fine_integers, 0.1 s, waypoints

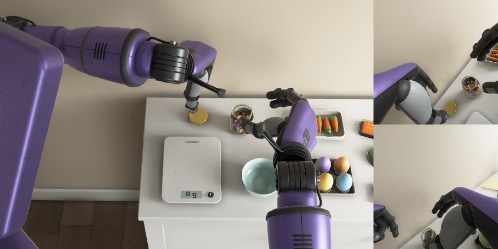R 851 14 160, 8 80 -59, 100 -8 2, 86, tips 26 26 217, 42 138 219, 11 138 219, -17 71 115, -38 68 104. L 786 194 132, 0 0 -100, -89 -45 0, 44, tips 27 -33 218, 27 -130 219, 11 -76 130, -17 -70 116, -38 -68 104. Camera 105 -477 1405, 38 40 -83, 72 -70 -1
85054,1400,15964,-17356,-16136,-9021,8622,2576,2582,21735,4170,13812,21936,1084,13837,21932,-1746,7072,11506,-3753,6803,10399,78588,19380,13152,-26705,16448,2,4355,2664,-3336,21779,2656,-13037,21938,1113,-7585,12961,-1714,-7007,11558,-3753,-6814,10425

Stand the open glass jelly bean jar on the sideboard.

done
